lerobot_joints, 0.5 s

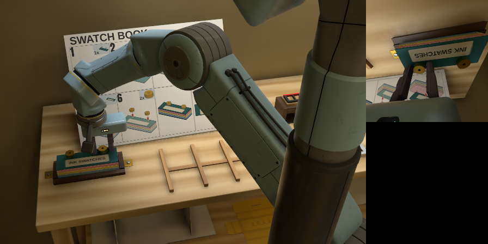R joints -31 51 11 76 -27 63 24, 558 372 54, 0 1 -100, -5 100 1, 30. Torso joints 425. Base. Camera -272 338 763, 77 -17 -62, -22 -98 0
{"j1.pos": -30.6, "j2.pos": 50.7, "j3.pos": 11.0, "j4.pos": 76.2, "j5.pos": -27.3, "j6.pos": 62.9, "j7.pos": 23.7, "grip.pos": 41, "t1.pos": 425.3, "forward.pos": 0.0, "left.pos": 0.0, "turn_left.pos": 0.0}

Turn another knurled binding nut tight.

{"j1.pos": -22.4, "j2.pos": 50.6, "j3.pos": 25.0, "j4.pos": 80.5, "j5.pos": -40.7, "j6.pos": 63.0, "j7.pos": -32.7, "grip.pos": 41, "t1.pos": 425.3, "forward.pos": 0.0, "left.pos": 0.0, "turn_left.pos": 0.0}
